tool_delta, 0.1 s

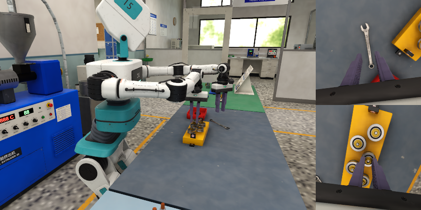R 205 412 1101, 1 100 0, -97 1 24, 19. L 392 395 1248, 0 100 0, -91 0 -42, 34. Base. Camera 497, 0 28 96, 100 0 0

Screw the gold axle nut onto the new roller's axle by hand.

R500500501500500446500 L500500500 B500500500
